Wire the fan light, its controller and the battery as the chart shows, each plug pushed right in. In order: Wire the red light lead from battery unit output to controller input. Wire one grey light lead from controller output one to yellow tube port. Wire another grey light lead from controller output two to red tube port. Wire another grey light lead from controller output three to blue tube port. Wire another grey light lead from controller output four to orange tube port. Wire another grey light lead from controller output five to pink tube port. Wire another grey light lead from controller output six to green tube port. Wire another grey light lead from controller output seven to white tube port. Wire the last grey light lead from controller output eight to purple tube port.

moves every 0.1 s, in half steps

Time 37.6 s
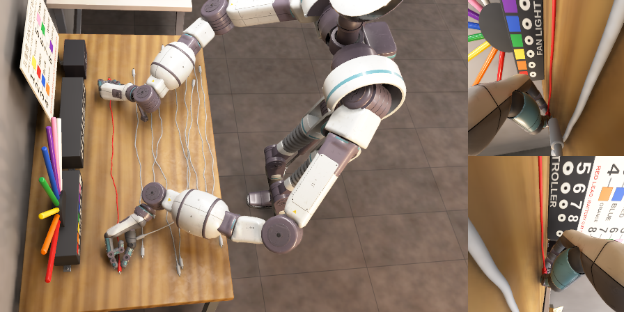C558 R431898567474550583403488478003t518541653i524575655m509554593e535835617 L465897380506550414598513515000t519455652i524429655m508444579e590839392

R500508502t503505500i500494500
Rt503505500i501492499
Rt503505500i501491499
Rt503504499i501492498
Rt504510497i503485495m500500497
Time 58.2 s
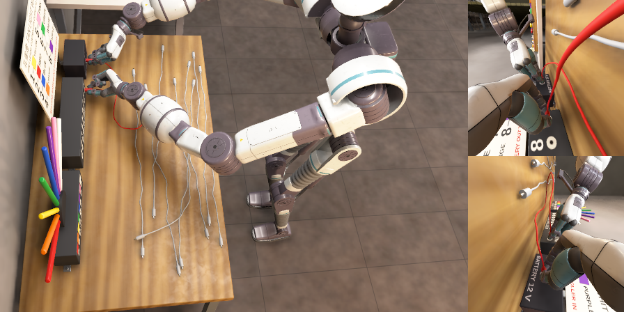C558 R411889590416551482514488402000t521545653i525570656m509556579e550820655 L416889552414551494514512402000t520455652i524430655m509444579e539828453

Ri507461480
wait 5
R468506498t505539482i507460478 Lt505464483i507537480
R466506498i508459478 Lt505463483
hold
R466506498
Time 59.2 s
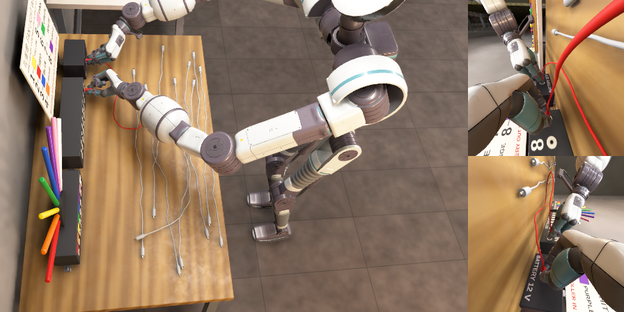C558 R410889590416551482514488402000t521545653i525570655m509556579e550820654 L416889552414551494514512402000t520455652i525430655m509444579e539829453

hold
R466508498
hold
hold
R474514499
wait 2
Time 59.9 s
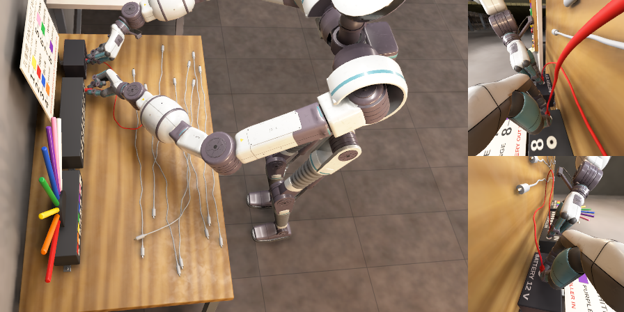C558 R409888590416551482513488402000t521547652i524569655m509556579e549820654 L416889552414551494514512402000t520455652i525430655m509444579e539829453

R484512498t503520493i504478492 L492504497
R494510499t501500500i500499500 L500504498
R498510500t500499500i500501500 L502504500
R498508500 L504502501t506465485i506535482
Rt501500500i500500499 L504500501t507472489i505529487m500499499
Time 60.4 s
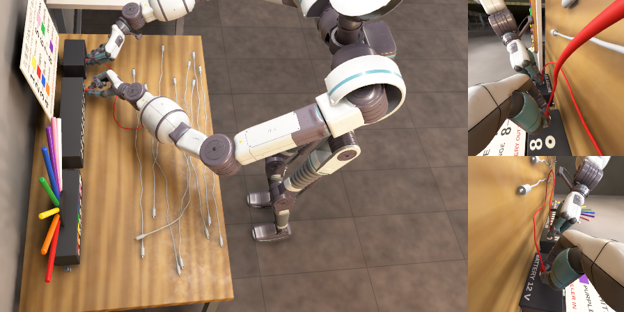C558 R410889590416551482513488402000t519545652i524572656m509556579e550820655 L416890552414551493515512402000t517454652i525430655m509444579e540829451

Rt502499500i500500499 Lt508476491i504525489
Rt502495500i499503499m500500501 Lt509472489i505529487
Rt503493500i499505499m500501504 Lt510469487i507533484
Rt503493501i499505499m500500506 Lt510465484i507536481m500501501
Ri500503500m500499510 Lt511464483i507538480
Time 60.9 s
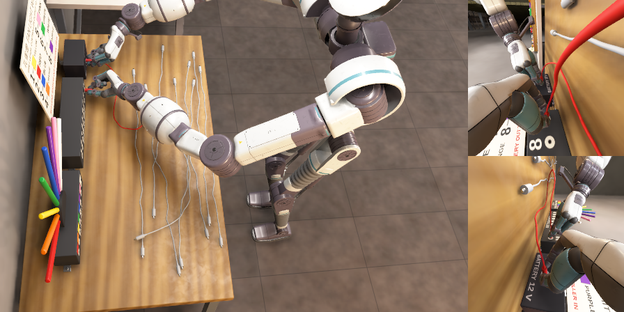C558 R409890590416551482513488402007t522539652i524577654m509556583e550821654 L416890552414551493515512402000t516454652i524429655m509444578e540830451

Rt500498501i500500501 Lt511465485i507535482
Rm500501504 L500498500t511469487i506533484
Ri500499500m500500503 L494498499t510471488i505531485
Rt499500500 L492498499t510474490i505527488
Rt499501500 L488500498t509480493i503521491m500500499
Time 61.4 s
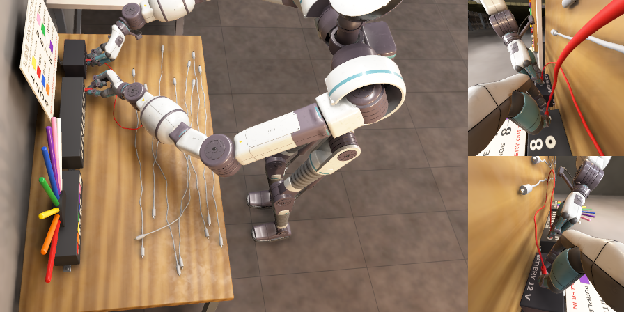C558 R410889590416551482513488402008t522537653i524577655m509555591e550820654 L416890552414551494515512402000t517454652i524429655m509444579e540829451

Rt499503500m500500501 L484500498t509478492i504523490
Rm500500501 L482500496t509476491i505525489
Lt507474491i505526489
L482502496i505525489m500500501
Lt506475491
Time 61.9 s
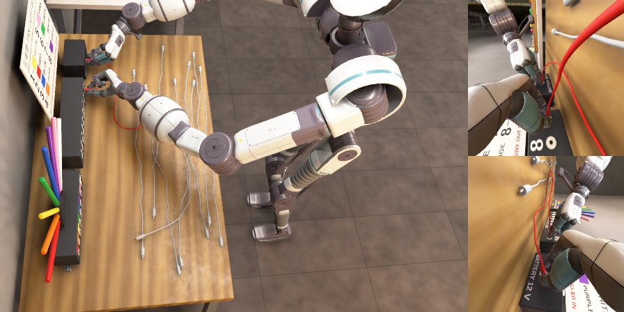C558 R410889590415550482513488402005t521540653i524577655m509555593e550820654 L415889552414551494514512402000t520456653i524430654m509444578e539829452

Lt504475490
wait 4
R496508499
hold
R496506499
hold
hold
L489502494t502486496i502514495
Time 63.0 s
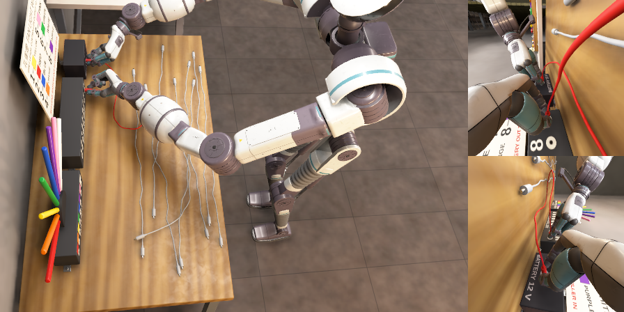C558 R410889590416551482513488402005t521540653i524577655m509555593e550821654 L415889552414551494514512402000t520456652i525430654m509444579e539829452

L495502495t500499500i500501500
Rt500499500 L498502498t500501500i500499500
L498502498
Lt500501499i500500499
Lt500501500
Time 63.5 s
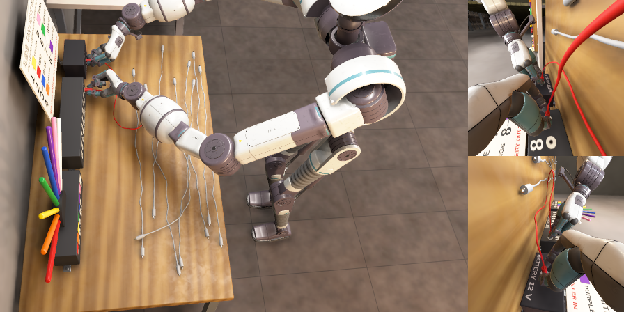C558 R410890590416551483513488402005t522540653i524577655m509555593e550821654 L415890552414551494514512402002t519458652i524427655m509444579e540829452

Lt501502500i500500499
hold
Lt501500500
Lt500499500
Rt500498500
R498494500 L500500500i500501500
R500488502
R505476507t499498500
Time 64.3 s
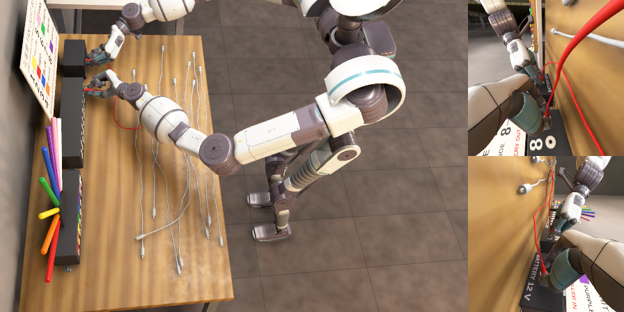C558 R409889590416551482513488402006t522539653i524577655m509555593e550820655 L415890552414551494515512402003t520458652i524426654m509444579e540829452

R511464509500498500500 Li500501500
R515456520t500501500
R520456531500496500500
R523466541 Li500502500
R520476545
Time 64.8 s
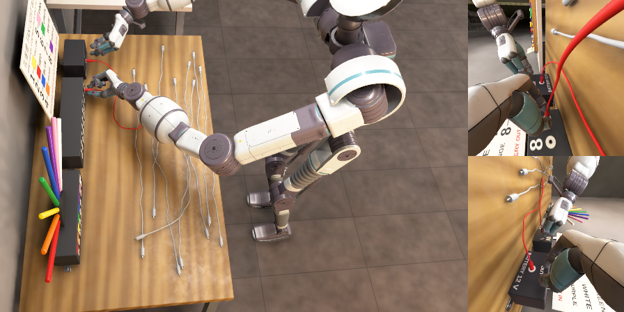C558 R414878597416551481515488402006t522539653i524577655m509555593e555813663 L415890552414551494514512402002t520458652i524426655m509444579e540829452

R517490541500498500500
R512500530
R508504519
R503502508
hold
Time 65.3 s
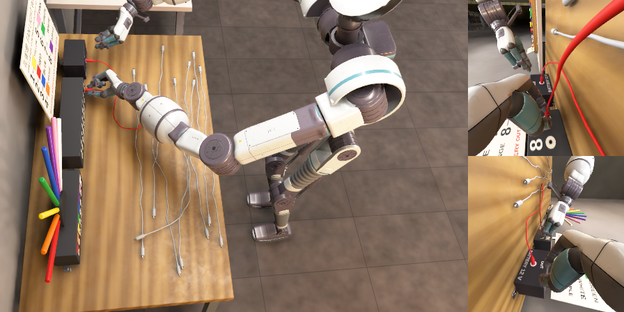C558 R417877604416551480516488402006t522539653i524577655m509555593e559812667 L415890552414551494514512402002t520458652i524427655m509444579e540829452

hold
hold
Li500502499
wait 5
R502498500
R502496498
R502496500
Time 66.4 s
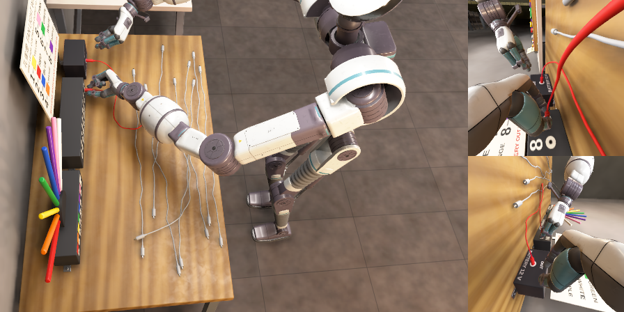C558 R417877604416551481516488402006t522539653i524577655m509555593e559811667 L415890552414551494514512402002t520458652i524427654m509444579e540829452

hold
hold
R504500497500504500500t500499500i500501500 L504492499i501501500
R511498493500508500500t500498500i500502500 L508480499500498500500
R522498489500516502500 L519462494500496500500
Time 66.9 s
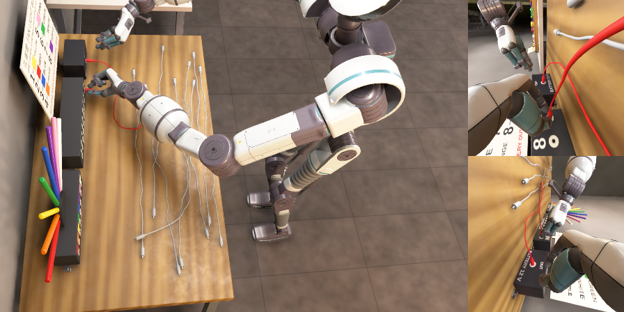C558 R418877603415550484511488401008t521538653i524578655m509555593e560811668 L416887552414551493516512402002t520458652i525427654m509444579e540828450

R532498486500522502500 L532448486500496500500i500500499
R545498482499526504500 L547446464500496500500t500501500i499497500m500499504e506474426
R551496480499528506500 L554450439500496500500t501502501i499496501m500500506e516474407
R556500475501526508500 L557462419500494500500m500504507e529482399
R554496475503526510500 L552470408500494500500m500502508
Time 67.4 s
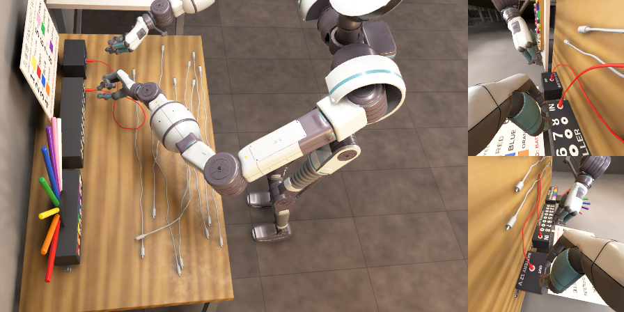C558 R429876600412547503490488401009t521537653i524579655m509555593e572812676 L428875540414551489519512403005t521460653i524424655m509445584e543823430

R556498475503528510500 L549480404500496500500m500499505
R553498477503528510500 L546484399500496500500m500498505
R553500477503528510500 L544486397500494500500m500500503
R553500477503528510500 L542488397500494500500i499499500m500501503e554484414
R553500477505528511500 L542492397498494500500
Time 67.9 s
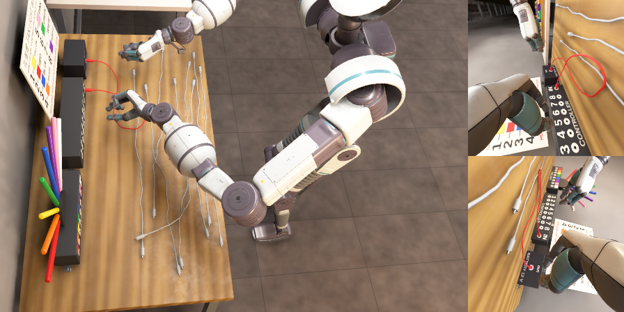C558 R444876595412539527466488407009t521537653i524579655m509555593e583822676 L441870513415551485524512404005t521460653i524424655m509446592e557820405

R551498477505528509500 L540494396
R552500477503528506500 L540498396500496500500
R552502475501528504500 L538498394500494500500
R550500476502528502500 L538500394500494500500e569480434
R550498476500528500500 L538500396500494500500e571476437
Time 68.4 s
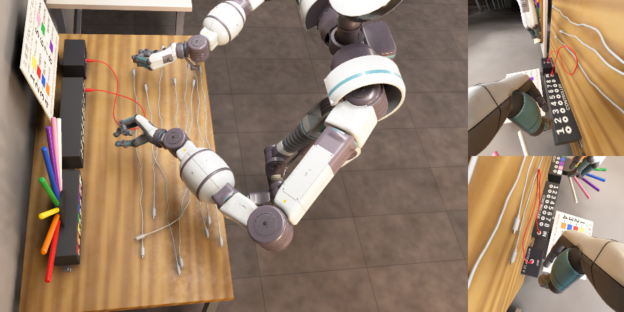C558 R460875589422535552442488420009t521537653i524579655m509555593e587832672 L453869482416550481528512405005t521460653i523423655m509446593e575815385

R550500476498528498500 L538504396500494500500e574480441
R550502476498530498500 L538508396500494500500
R548498476497530496500 L536504396500494500500
R547498478495530495500 L538508394
R547500478495528495500 L538508396500496500500
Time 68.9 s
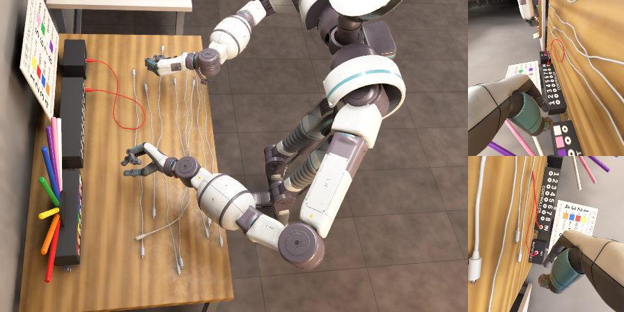C558 R474874585439540568422488438009t521537653i524579655m509555593e589845662 L464871453417551477533512406005t521460653i523423655m509446593e596810371

R547502478493528495500 L536512396500494500500
R547500478493530495500 L536514396498494500500
R547502478493530495500 L536516396500494500500
R547504478493528495500 L536516396500494500500
R545506478494528497500 L538518398500494500500
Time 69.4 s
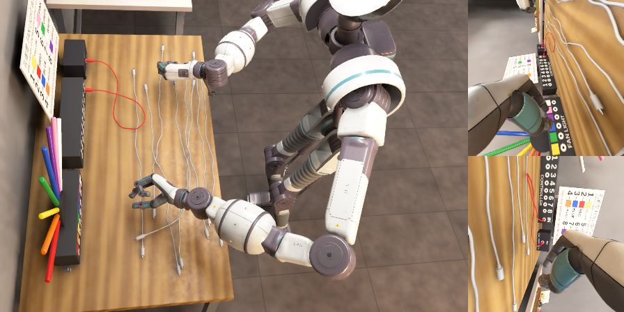C558 R487875581458548577410488458009t521537653i524579655m509555593e591858649 L473874428418551473537512408005t521460653i523423655m509446593e617807363

R541506479496528499500e500542441 L535518404
R539512481496526499500e497536445 L532520411500496500500
R528514484498522500500 L524516428498496500500
R518514488500516500500 L517512450498496500500
R505510493502510500500 L508506471
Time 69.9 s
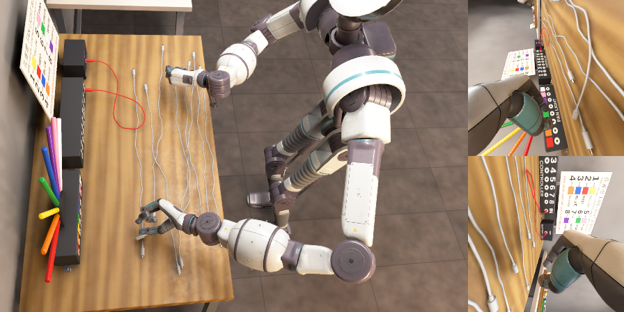C558 R498878577476551583403488479009t521537653i524579655m509555593e592867637 L481878406419551470540511409005t521460653i523423655m509446593e631807361

R500508498 L504504486500498502500
hold
L502502500
hold
hold
hold
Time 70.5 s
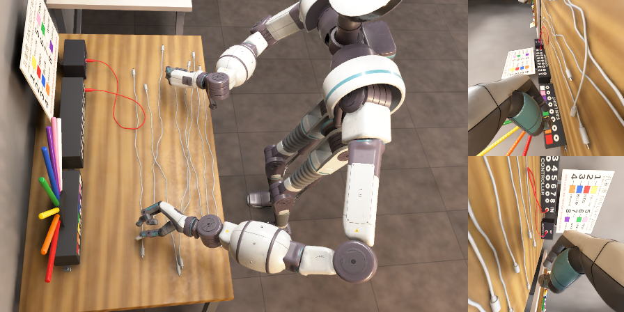C558 R498879577477550583403488480009t521537653i524579655m509555593e591867636 L482879405419550470541511409005t521460653i523423655m509446593e633809361

hold
hold
R500512500 L497510504500498500500t500502500i500499500
R500524502 L497522508500494500500
R500540502 L494538511500490500500e490532513
R497550504 L494548513500486500500e491544519
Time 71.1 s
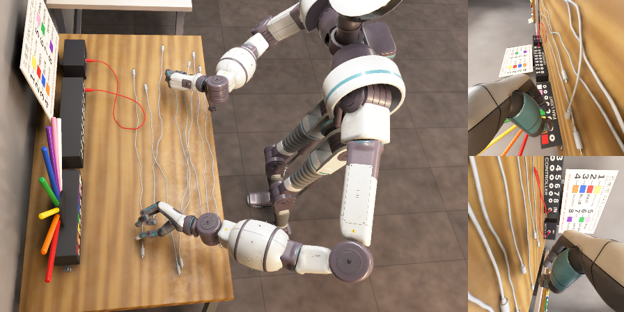C558 R497885577477550583403488480009t521537653i524579655m509555593e593868635 L481884406421550466545511412008t521462653i523422655m509446593e632813363

R500556502498498500500 L494556511500488502500e495554526
R500554502 L497554508500490502500e501554526
R502548502 L499546504
R502538500 L502540502500496500500
R498522500 L500524502
